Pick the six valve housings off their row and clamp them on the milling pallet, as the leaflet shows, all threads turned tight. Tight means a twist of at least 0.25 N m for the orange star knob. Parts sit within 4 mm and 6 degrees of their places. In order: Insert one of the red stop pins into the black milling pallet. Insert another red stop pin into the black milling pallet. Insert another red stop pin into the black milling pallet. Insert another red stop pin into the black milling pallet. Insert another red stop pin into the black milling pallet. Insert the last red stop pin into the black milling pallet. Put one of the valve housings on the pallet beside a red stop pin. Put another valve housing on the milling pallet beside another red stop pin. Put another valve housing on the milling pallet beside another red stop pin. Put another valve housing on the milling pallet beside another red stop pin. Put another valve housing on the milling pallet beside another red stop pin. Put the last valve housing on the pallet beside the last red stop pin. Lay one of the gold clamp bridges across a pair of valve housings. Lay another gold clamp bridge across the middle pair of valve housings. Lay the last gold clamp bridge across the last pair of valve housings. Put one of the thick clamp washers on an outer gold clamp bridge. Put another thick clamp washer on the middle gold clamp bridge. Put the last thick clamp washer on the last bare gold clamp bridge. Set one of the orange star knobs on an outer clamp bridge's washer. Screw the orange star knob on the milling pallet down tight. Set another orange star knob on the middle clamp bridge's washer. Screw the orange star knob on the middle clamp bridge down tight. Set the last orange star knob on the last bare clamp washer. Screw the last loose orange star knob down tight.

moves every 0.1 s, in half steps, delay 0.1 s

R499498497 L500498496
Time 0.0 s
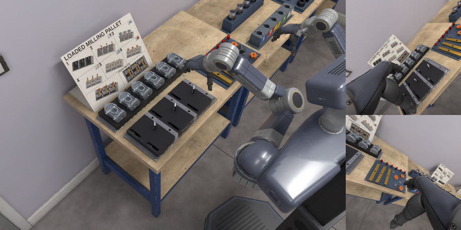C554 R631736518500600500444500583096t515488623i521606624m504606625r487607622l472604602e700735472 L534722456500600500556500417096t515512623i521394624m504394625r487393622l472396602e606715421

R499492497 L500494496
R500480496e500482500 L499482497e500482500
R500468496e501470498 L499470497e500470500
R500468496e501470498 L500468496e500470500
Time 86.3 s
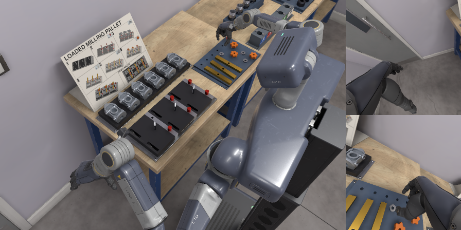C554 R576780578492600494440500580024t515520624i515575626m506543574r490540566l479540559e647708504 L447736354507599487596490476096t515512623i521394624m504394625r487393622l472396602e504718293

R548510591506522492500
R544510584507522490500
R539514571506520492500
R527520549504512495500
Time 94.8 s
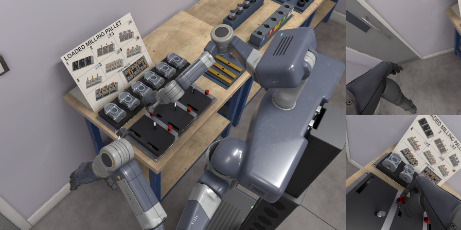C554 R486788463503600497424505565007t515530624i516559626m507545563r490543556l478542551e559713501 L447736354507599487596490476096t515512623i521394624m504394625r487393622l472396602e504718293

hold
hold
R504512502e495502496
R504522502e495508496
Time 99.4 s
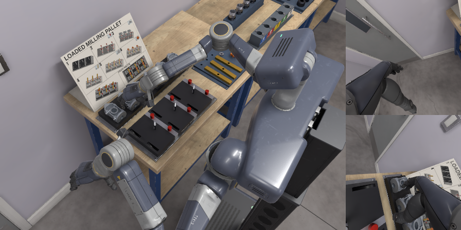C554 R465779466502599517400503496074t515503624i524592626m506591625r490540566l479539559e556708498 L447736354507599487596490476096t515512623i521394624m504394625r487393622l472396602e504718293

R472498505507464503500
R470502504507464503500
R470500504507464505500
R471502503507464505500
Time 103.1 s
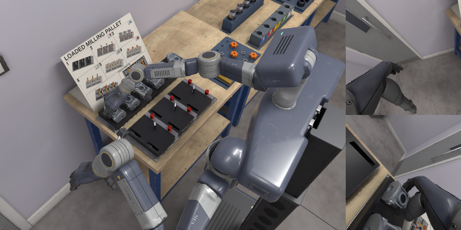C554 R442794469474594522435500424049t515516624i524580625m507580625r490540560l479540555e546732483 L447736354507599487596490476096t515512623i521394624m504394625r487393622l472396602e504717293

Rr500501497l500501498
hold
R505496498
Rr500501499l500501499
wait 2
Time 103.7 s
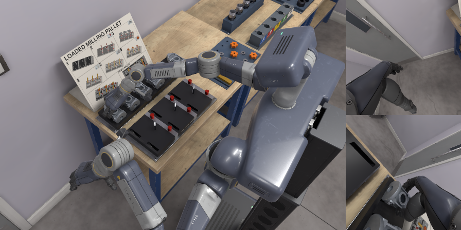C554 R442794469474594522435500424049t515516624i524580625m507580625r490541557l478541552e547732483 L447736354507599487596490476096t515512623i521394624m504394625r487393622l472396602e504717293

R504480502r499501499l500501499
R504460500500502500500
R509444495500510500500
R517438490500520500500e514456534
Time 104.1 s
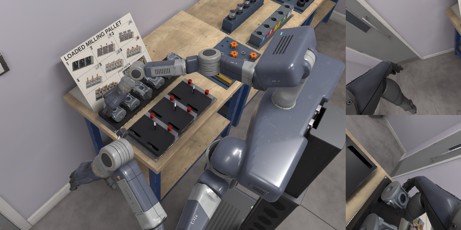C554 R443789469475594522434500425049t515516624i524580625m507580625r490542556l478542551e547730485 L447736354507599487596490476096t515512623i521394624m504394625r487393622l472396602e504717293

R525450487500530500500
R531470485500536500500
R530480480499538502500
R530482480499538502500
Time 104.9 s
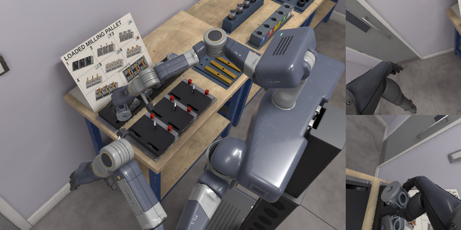C554 R454778462489594533406500467049t515516624i524580625m507580625r490542556l478542551e551712493 L447736354507599487596490476096t515512623i521394624m504394625r487393622l472396602e504718293

R529490482498540499500
R529494482498538499500
R529494482500538500500
R529496482500540500500e479492473
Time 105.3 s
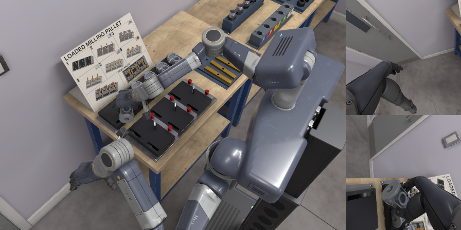C554 R460777458499594534400500496049t515516624i524580625m507580625r490542556l478542551e548709490 L447736354507599487596490476096t515512623i521394624m504394625r487393622l472396602e504718293

R529498482500540500500e478494471
R529500484500538500500e480500472
R529504484500538500500e479506469
R529504484500538500500e478508466
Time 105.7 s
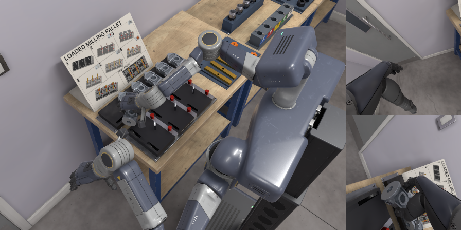C554 R466777454508594533403500525049t515516624i524580625m507580625r490542556l478542551e544708485 L447736354507599487596490476096t515512623i521394624m504394625r487393622l472396602e504718293

R529506484501538498500e479510467
R531508485501538498500e478510464
R529508484500536500500
R525510487500532500500
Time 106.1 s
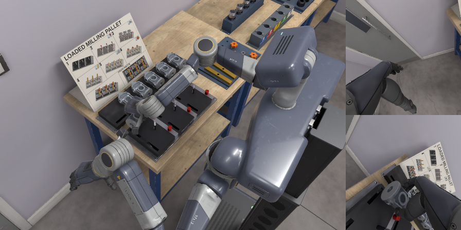C554 R472779451518594529415500552049t515516624i524580625m507580625r490542556l478542551e539710478 L447736354507599487596490476096t515512623i521394624m504394625r487393622l472396602e504717293

R519518491500522500500
R512526497500512500500
R505518498500506500500
hold
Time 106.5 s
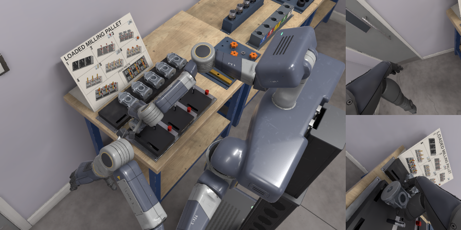C554 R475784449522594526423500564049t515516624i524580625m507580625r490542556l478542551e537714474 L447736354507599487596490476096t515512623i521394624m504394625r487393622l472396602e504717293

hold
hold
R504504502500498500500
R506512502500496500500
R504518502
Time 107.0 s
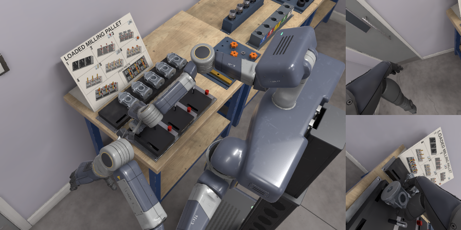C554 R475785449522594526423500564049t515516624i524580625m507580625r490542556l478542551e537715473 L447736354507599487596490476096t515512623i521394624m504394625r487393622l472396602e504717293

R504518500
R504520500
R502520501e500508496
R502512501e498502495
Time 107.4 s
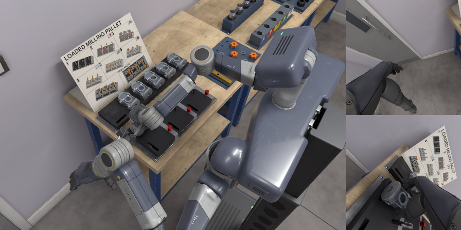C554 R476790449522594527423500563049t515516624i524580625m507580625r490542556l478542551e537717473 L447736354507599487596490476096t515512623i521394624m504394625r487393622l472396602e504717293

hold
Rt505542486i499476495m498480495r500501500
hold
hold
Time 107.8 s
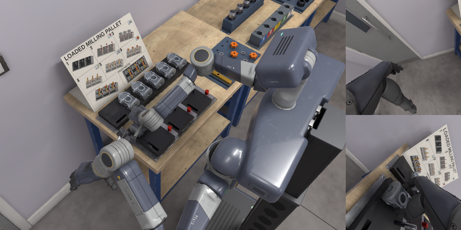C554 R476791449522594527423500563049t515516624i524580625m507580625r490542556l478542551e537718473 L447736354507599487596490476096t515512623i521394624m504394625r487393622l472396602e504718293

hold
R504500500t502523495i499488498m499490498
Rt499500500i500499500m500499500
Rt500499500i500501500m500501500
Rt500498500i500502500m500502500
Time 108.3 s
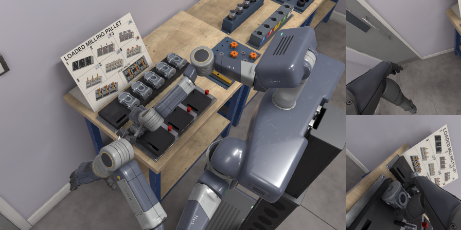C554 R476791449522594527423500563052t515514625i524581625m506581625r490543556l478542551e537718473 L447736354507599487596490476096t515512623i521394624m504394625r487393622l472396602e504718293

Rt500497500i500504500m500504500
R502496501t500490499i500508500m500508500r500499502l500499501
R502478501t500487500i500512500m500513500r500500504l501497503
R502456501t500491500i500507500m500508500r500499503l501497504
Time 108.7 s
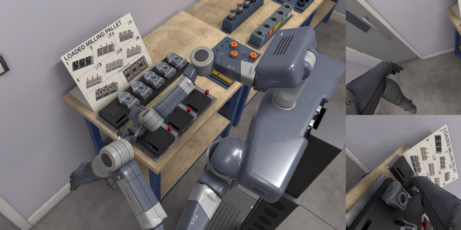C554 R476791449522594527423500563065t515507624i524588626m507588625r490542557l478542551e537718473 L447736354507599487596490476096t515512623i521394624m504394625r487393622l472396602e504718293

R503438503499498502500t500497500i500501500m500501500r500498506l501499505
R502432505500494500500r500498505l500500504e503460512
R496446514500484500500r500499505l501499503
R492466523500472500500r500500502l500500502
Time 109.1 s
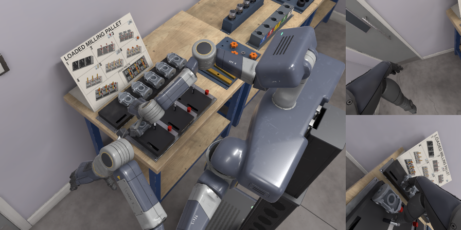C554 R475778450521594528420500560075t515502624i524591626m507592625r490540564l478539557e538711476 L447736354507599487596490475096t515512623i521394624m504394625r487393622l472396602e504717293

R490480528500466500500r500500502l500500502
R489486530500464500500
R489490530500464500500e528486541
R489492530499464502500e529486539
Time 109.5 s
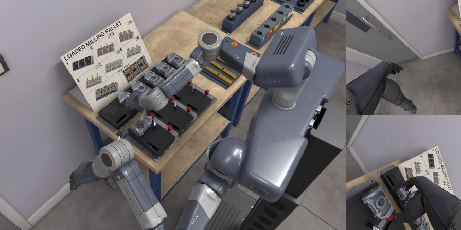C554 R472774456513594532408500538074t515502624i524591626m507591625r490540566l478539559e543707484 L447736354507599487596490476096t515512623i521394624m504394625r487393622l472396602e504717293

R489494530499462502500
R489496530500462500500
R489498530500464500500
R489502530500464500500
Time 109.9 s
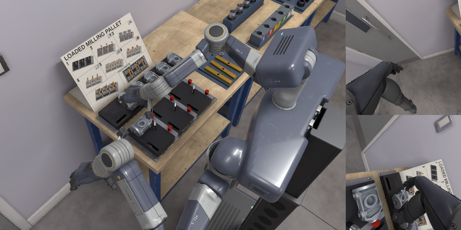C554 R469773463504594535401500511074t515502624i524591626m507591625r490540566l478539559e550705493 L447736354507599487596490476096t515512623i521394624m504394625r487393622l472396602e504718293

R489504530500464500500e529500528
R489504530497464501500
R491504531497464501500
R490506533500464500500
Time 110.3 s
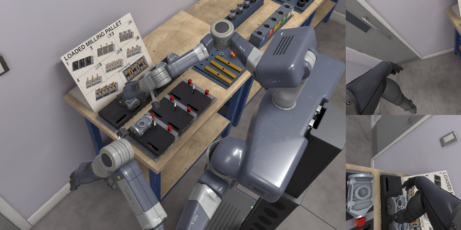C554 R465774469494594534401500483074t515502624i524591626m507591625r490540566l478539559e557706499 L447736354507599487596490476096t515512623i521394624m504394625r487393622l472396602e504718293

R488508532500464500500
R488510532500464500500
R488512532499462502500e517524512
R490514533499462502500
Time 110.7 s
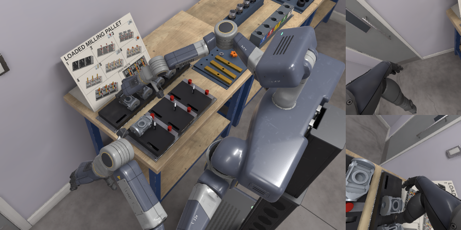C554 R462777476486594531410501457074t515502624i524591626m507591625r490540566l478539559e562710503 L447736354507599487596490476096t515512623i521394624m504394625r487393622l472396602e504718293

R488514532502464501500
R488518532502464501500
R490518528500464500500
R493518525500468500500
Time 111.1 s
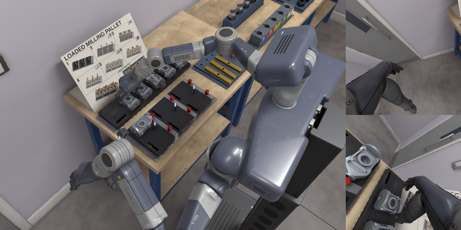C554 R458780483478594526425500434074t515502624i524591626m507591625r490540566l478539559e563718503 L447736354507599487596490476096t515512623i521394624m504394625r487393622l472396602e504717293

R495524517500478500500
R499528508501488503500
R503518503502494501500
hold
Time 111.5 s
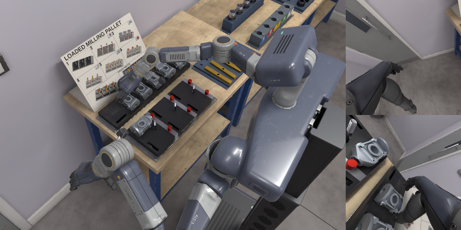C554 R457786486474594522435500424074t515502624i524591626m507591625r490540566l478539559e562726501 L447736354507599487596490476096t515512623i521394624m504394625r487393622l472396602e504717293

R502498501
hold
hold
R503508499t500505500i500497500m500496500
R503520499t500506500i500496500m500495500
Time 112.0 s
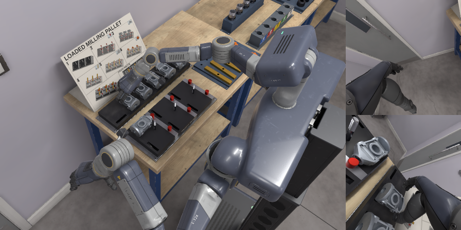C554 R457786486474594523435501424074t515502624i524591626m507591625r490540566l478539559e561727500 L447736354507599487596490476096t515512623i521394624m504394625r487393622l472396602e504717293

R504526500t500506500i500496500m500495500
R504528502t500505500i500496500m500495500
R504524502t500505500i500496500m500495500
R503516499t499505500i500496500m500495500
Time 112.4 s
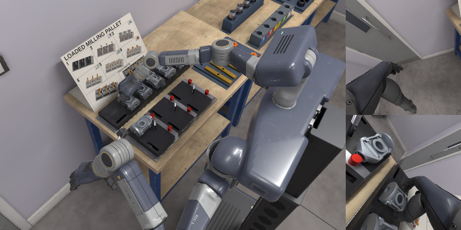C554 R457792486474594523435500424062t516509624i524586626m506585625r490540566l478539559e561730499 L447736354507599487596490476096t515512623i521394624m504394625r487393622l472396602e504717293

R503508499t499504500i500496500m500495500
Rt500504500i500495500m500495500
R504498502t500499500i500495500m500499500
Ri500495500
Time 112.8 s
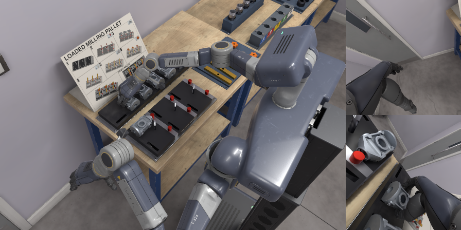C554 R457794486474594523435501424053t515513624i524581626m507580626r490540566l478539559e561732498 L447736354507599487596490476096t515512623i521394624m504394625r487393622l472396602e504717293

Rt501508500i499497500m500495499r500500499
Rt502526496i499490499m499488497r500500497l501500498
Rt503540489i498482496m499481494
Rt504543486i498479495m499479493r500500497l501501497
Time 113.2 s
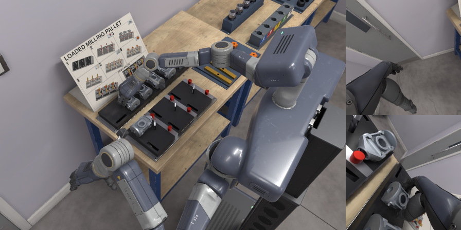C554 R457794486474594523435501424050t515514624i524579626m507579625r490540565l478539559e561732498 L447736354507599487596490476096t515512623i521394624m504394625r487393622l472396602e504717293

Rt504543486i498477495m499477493r500500497
Rr500500497l501501498
Rr500500497l500500498
Rr500500497l500500498
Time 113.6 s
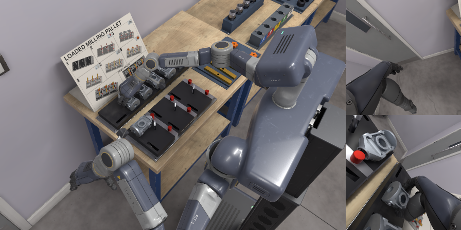C554 R457794486474594523435501424049t515515625i524579625m506579625r490540561l479540555e561732498 L447736354507599487596490476096t515512623i521394624m504394625r487393622l472396602e504717293

R503494499e501508503
R503482499r500501497l500501498e502502505
R503464499499502502500e502486510
R508442491499508502500e510466517
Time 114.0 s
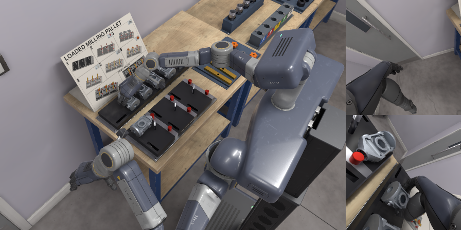C554 R457792486474594523435501424049t515515625i524579625m506578625r490541558l478541553e561732499 L447736354507599487596490476096t515512623i521394624m504394625r487393622l472396602e504718293

R518434479500516500500t503543485r500501499l500501498e516456522
R527444468500526500500e514446523
R531462459500534500500
R535472454498538499500r499502499
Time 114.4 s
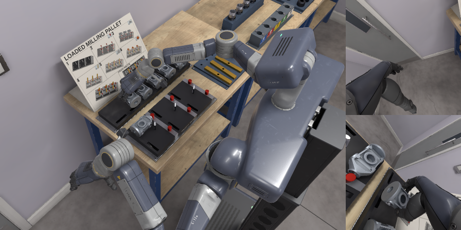C554 R461781481478594527424501435049t515515625i524579625m506579625r490542556l478542551e564723504 L447736354507599487596490476096t515512623i521394624m504394625r487393622l472396602e504718293

R533472453497538501500
R533476453498538499500
R534478452498538499500
R533480453500538500500
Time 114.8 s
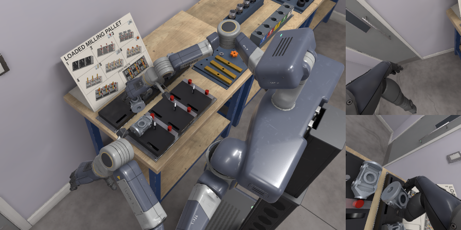C554 R468776471486594531409501458049t515515625i524579625m506579625r490543556l478542551e565711505 L447736354507599487596490476096t515512623i521394624m504394625r487393622l472396602e504718293

R532484455500538500500
R532486455500538500500e472486479
R532486455500538500500e466484472
R532486455500538500500t502543485
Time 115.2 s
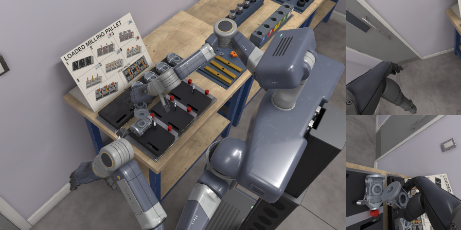C554 R475773461495594534401500485048t515515625i524579625m506579625r490543556l478542551e560707502 L447736354507599487596490476096t515512623i521394624m504394625r487393622l472396602e504718293

R534488456500538500500
R534486456500538500500
R532484455500538500500
R532482455498538499500e458494451
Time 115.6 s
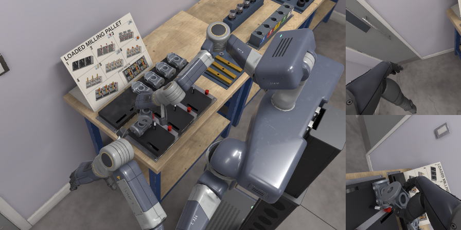C554 R482770451504594534401500514048t514515624i524579625m506579625r490543556l478542551e552705495 L447736354507599487596490476096t515512623i521394624m504394625r487393622l472396602e504718293

R534480456498538499500e461494450
R534480456500538500500e464496452
R532486457500536500500e466500448
R532510457501536498500
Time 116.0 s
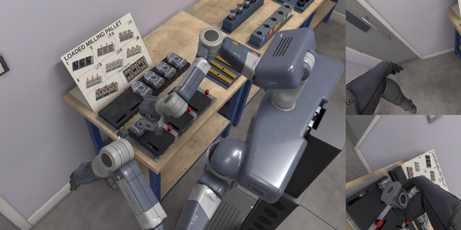C554 R489767441514594531409500542048t514515624i524579625m506579625r490543556l478542551e544704484 L447736354507599487596490476096t515512623i521394624m504394625r487393622l472396602e504718293

R533536460501536498500
R527560468500530500500
R520570478500520500500
R512560488500510500500e491536476
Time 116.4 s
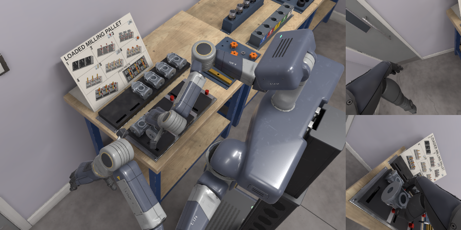C554 R495776433521594527422500562048t514515624i524579625m506579625r490543556l478542551e537711474 L447736354507599487596490476096t515512623i521394624m504394625r487393622l472396602e503718294

R506542496e497522488
R503520499e500512496
R502506501e499502497
hold
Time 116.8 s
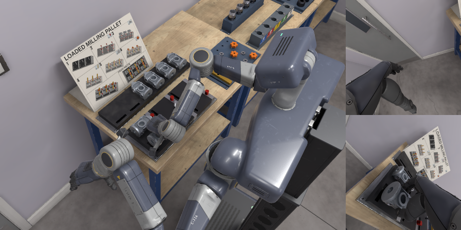C554 R495785432522594526423500564048t514515624i524579625m506579625r490543556l478542551e536717471 L447736354507599487596490475096t515512623i521394624m504394625r487393622l472396602e504718293

hold
R503502499
R501512498
R501516498
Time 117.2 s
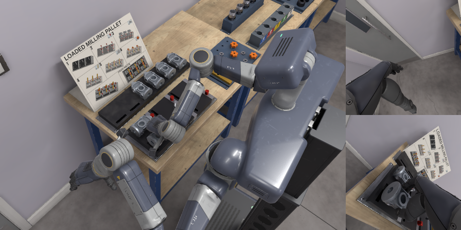C554 R495786432522594526423500564048t514515624i524579625m506579625r490543556l478542551e536717471 L447736354507599487596490476096t515512623i521394624m504394625r487393622l472396602e504718293

R502518501
R502520501
R504518502
R504510500
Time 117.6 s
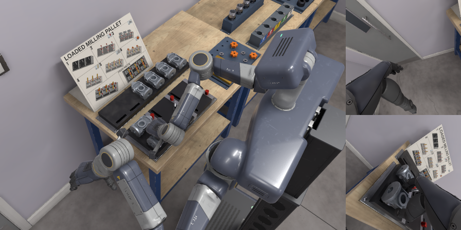C554 R495791432522594526423500564048t514515624i524579625m506579625r490543556l478542551e536720470 L447736354507599487596490476096t515512623i521394624m504394625r487393622l472396602e504718293

hold
hold
R502500501t502533491i499483497m500483496
Rt500512498i500494499m500494499
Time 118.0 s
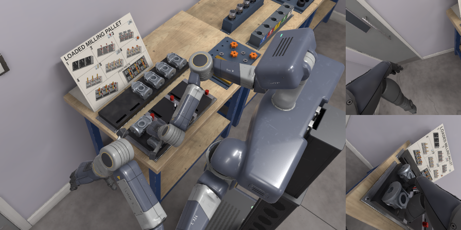C554 R495792432522594526423500564049t514515624i524579625m506579625r490543556l478542551e536721470 L447736354507599487596490476096t515512623i521394624m504394625r487393622l472396602e504718293

Rt500499500i500501500m500501500
Rt500498500i500502500m500502500
Rt500498500i500503500m500503500
R504494500t500497500i500504500m500504500
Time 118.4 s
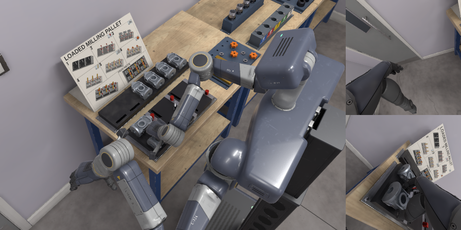C554 R495792432522594526423500564054t514512624i524581625m506581626r490543556l478542551e536721470 L447736354507599487596490476096t515512623i521394624m504394625r487393622l472396602e504718293

R504476500t501488500i500511500m500511500r500498504l500498504
R502454501i500511500m500510500r500499503l500499503e498474504
R502438501t501493500i500506500m500505500r500498507l501498505e499464506
R502432505500498500500t501499500r500499504l501499503e500460509
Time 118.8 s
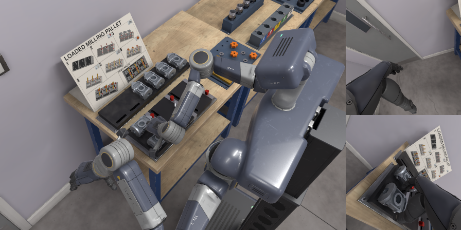C554 R495785432522594526423500564075t514502624i524592626m506592626r490542559l478540554e536718470 L447736354507599487596490476096t515512623i521394624m504394625r487393622l472396602e504718293

R497444523500486500500i500499500r500500504
R491460542500474500500r500500502l500500502
R485474555500466500500t500501500r500500502
R485486559500464500500r500500502l500500502
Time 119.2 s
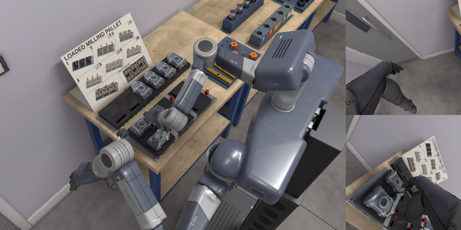C554 R493774438518594529415500553075t515502624i524591626m506591626r490541564l478539557e539710477 L447736354507599487596490476096t515512623i521394624m504394625r487393622l472396602e503718294

R485492559500464500500r500500502e546478566
R484494558500462500500l501500501e548478560
R484496558500462500500r500499501l501500501
R485498559500462500500
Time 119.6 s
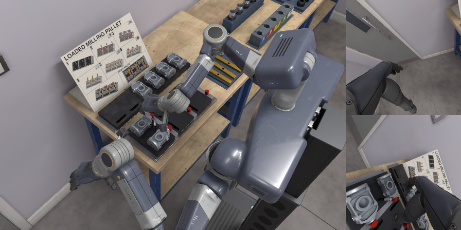C554 R488773451510594533404500527074t515502624i524591626m506591626r490541566l478539559e549705491 L447736354507599487596490476096t515512623i521394624m504394625r487393622l472396602e503718294

R485500559499464502500
R485500559499464502500
R485502561500462500500e558496542
R485504561500462500500e553492534
